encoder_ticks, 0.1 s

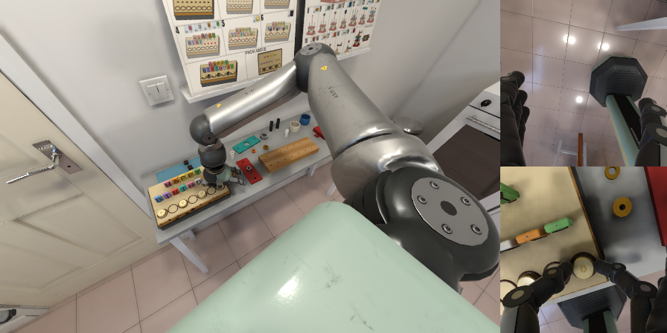R joints 98 36 -116 115 -70 -16 -81, 501 -192 70, 21 -9 -97, -38 -93 0, 23, tips 0 -21 145, 23 93 137, 0 19 146, -23 93 136. L joints -9 122 16 134 -69 26 -124, 369 365 260, 0 0 -100, 0 -100 0, 126, tips 0 76 145, 23 -74 147, 0 -74 147, -23 -74 147. Torso joints 739. Base. Head -37 51. Camera 115 -45 660, 50 -39 -77, -61 -80 0
3166,2459,726,3351,1254,1870,1126,23,0,-21,145,23,93,137,0,19,146,-23,93,136,1941,3441,2230,3572,1258,2338,637,126,0,76,145,23,-74,147,0,-74,147,-23,-74,147,739,0,0,2048,1624,2624

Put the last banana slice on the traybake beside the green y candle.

3163,2458,725,3350,1256,1866,1125,22,0,-21,145,23,93,137,0,19,146,-23,93,136,1941,3441,2230,3572,1257,2338,637,126,0,76,145,23,-74,147,0,-74,147,-23,-74,147,739,0,0,2048,1624,2624
